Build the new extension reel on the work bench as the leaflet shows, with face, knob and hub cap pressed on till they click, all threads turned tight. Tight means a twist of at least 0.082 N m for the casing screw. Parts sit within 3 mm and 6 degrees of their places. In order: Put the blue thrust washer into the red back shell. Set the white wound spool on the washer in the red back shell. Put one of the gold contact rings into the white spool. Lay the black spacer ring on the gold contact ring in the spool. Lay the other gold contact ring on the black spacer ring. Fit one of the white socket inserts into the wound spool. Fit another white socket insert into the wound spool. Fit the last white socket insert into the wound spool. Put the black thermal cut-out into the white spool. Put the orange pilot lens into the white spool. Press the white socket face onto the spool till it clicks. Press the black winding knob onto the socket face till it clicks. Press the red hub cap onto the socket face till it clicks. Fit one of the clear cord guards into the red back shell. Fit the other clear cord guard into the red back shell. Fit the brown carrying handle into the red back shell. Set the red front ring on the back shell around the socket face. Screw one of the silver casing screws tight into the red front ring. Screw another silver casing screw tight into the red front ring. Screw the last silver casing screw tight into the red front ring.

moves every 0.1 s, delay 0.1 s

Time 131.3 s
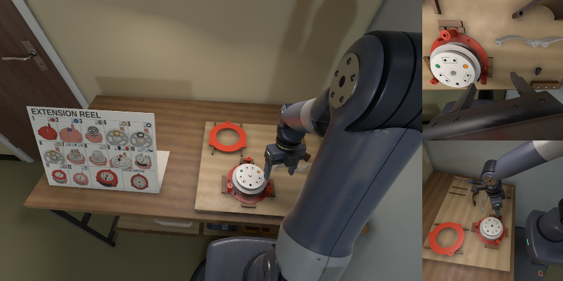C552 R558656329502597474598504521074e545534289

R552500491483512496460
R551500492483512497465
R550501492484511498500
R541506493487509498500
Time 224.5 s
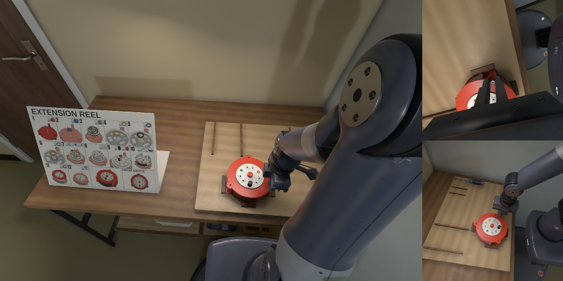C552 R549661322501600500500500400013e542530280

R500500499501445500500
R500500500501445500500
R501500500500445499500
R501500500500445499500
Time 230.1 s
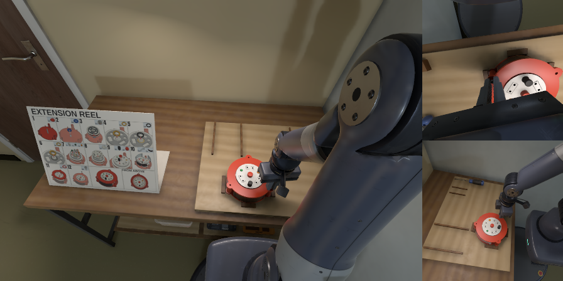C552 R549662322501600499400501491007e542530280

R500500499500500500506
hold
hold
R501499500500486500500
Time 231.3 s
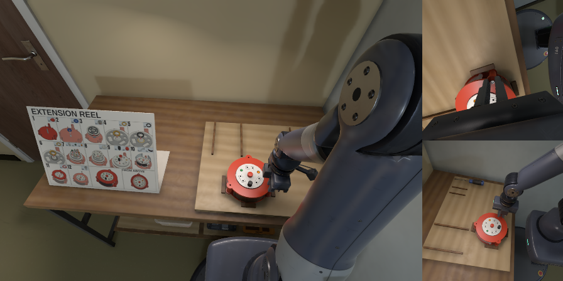C552 R549662322501600500500500400013e542530280

R500499500500440500500
R501500500500440500500
R501500500500441500500
R500500499500441500500
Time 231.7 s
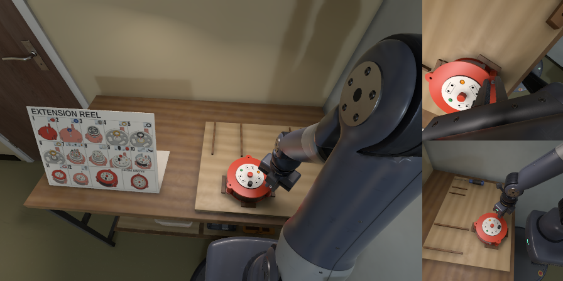C552 R549662322500600501579500438013e542530280

R500500500500441499500
R500500500500441499500
R500499500500440500500
R501499499500441500500
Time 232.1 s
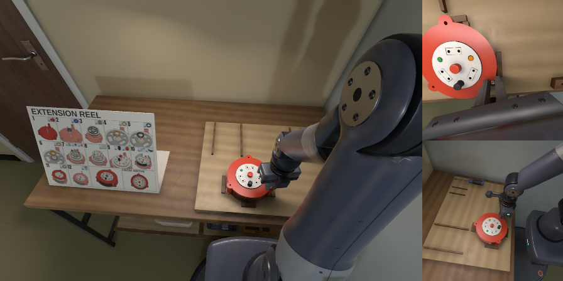C552 R549662322500600500597500523013e542530280

R501500499500441499500
R500500499500441499500
R500500500500440500500
R500500500500441500500
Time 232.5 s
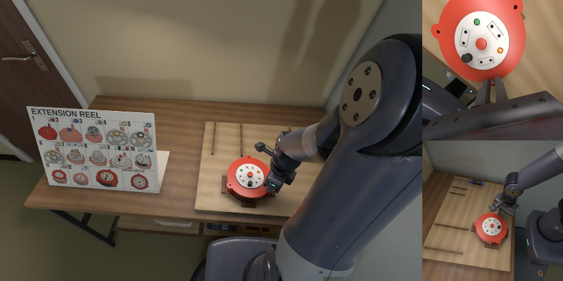C552 R549662322500600500543500590013e542530280

R501500499500441500500
R500499499500440500500
R500499500500441500500
R500500500501441499500
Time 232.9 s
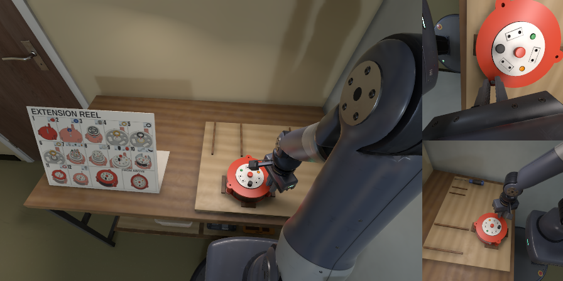C552 R549662322499600499457500590013e542530280

R501500499501440499500
R501500499500454500500
R500500500500478500500
R500500500500494500486
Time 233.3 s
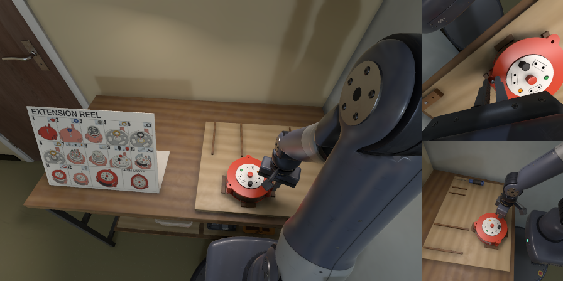C552 R549662322500600499407500537013e542530280

hold
hold
hold
R500500500500514500500
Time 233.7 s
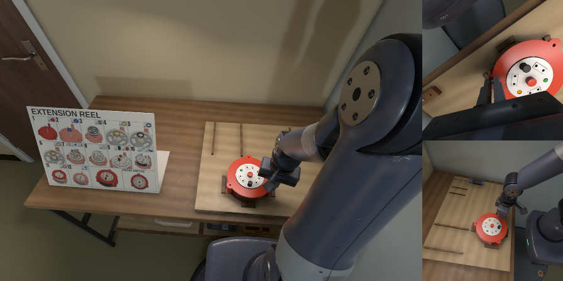C552 R549662322500600499406500535008e542530280

R500500500500538500500
R500500500500554501500
R500500500500558501500
R500500500500559501500
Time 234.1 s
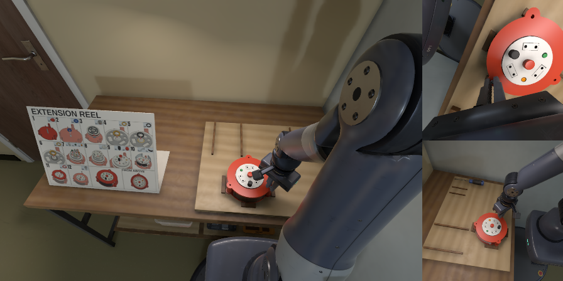C552 R549662322499600499442500582008e542530280

R500500500500560500500
R500500500500559500500
R500500500500559501500
R500500500500559501500
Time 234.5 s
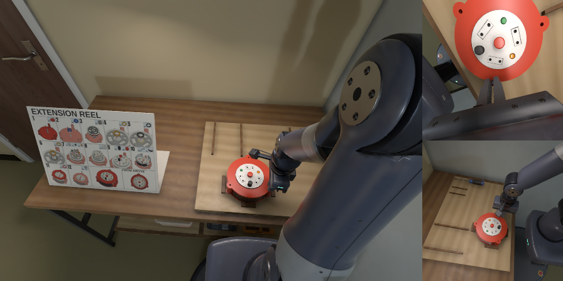C552 R549662322500600500528500596008e542530280

R500500500500559501500
R500500500500560501500
R500500500500559501500
R500500500500559501500
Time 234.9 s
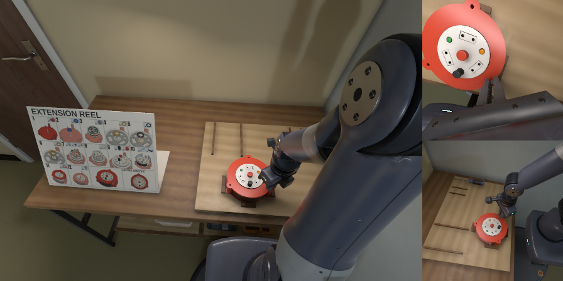C552 R549662322500600501592500538008e542530280

R500500500500559501500
R500500500500560501500
R500500500500560501500
R500500500500559501500
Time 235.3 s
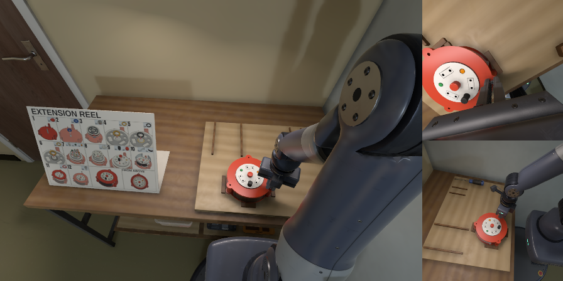C552 R549662322500600501588500452008e542530280

R500500500500559501500
R500500500500560501500
R500500500500560501500
R500500500500560500500
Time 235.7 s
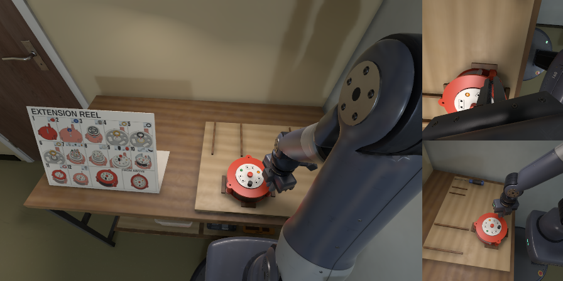C552 R549662322501600500517500401008e542530280

R500500500500559500500
R500500500500559500500
R500500500501559501500
R500500500501559501500
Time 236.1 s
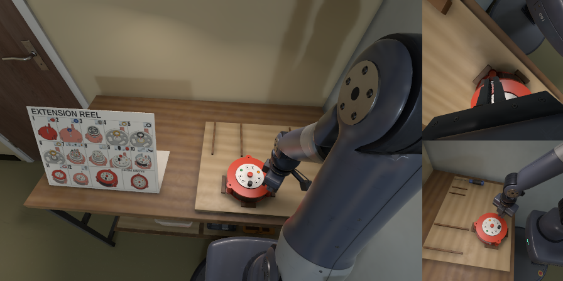C552 R549662322501600499433500425008e542530280

R500500500500559500500
R500500500500546500500
R500500500500522500500
R501500500500506500500
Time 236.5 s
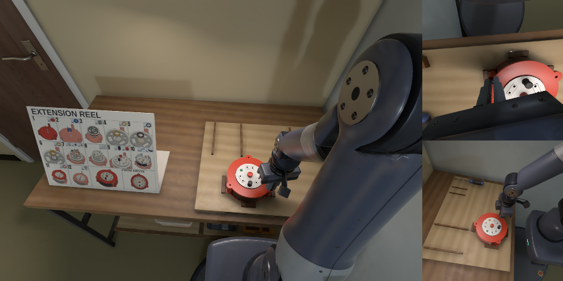C552 R549662322500600499401500489008e542530280

hold
hold
R500500500500500500510
R500500500500500500506
hold
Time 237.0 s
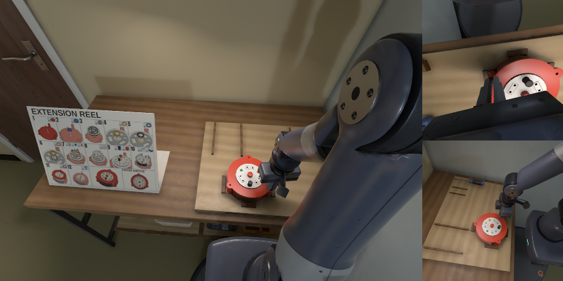C552 R549662322500600499400500491008e542530280

hold
R501500499500486500500
R501500499500463500500
R500500499500446500500
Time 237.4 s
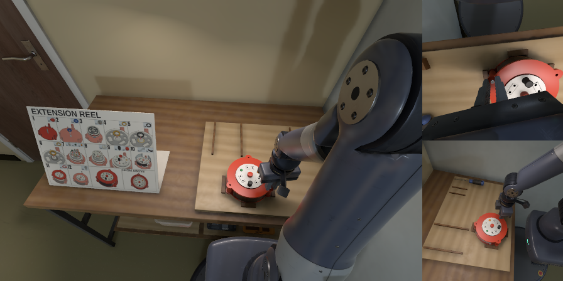C552 R549662322500600499401500483014e542530280

R500500500500442500500
R500500500500441499500
R501500500500440499500
R501500499500440500500
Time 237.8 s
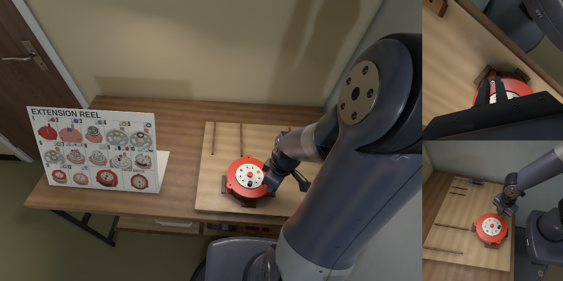C552 R549662322501600500447500416013e542530280

R501500500500441500500
R500500500500441500500
R500500500500440500500
R501500499500441500500
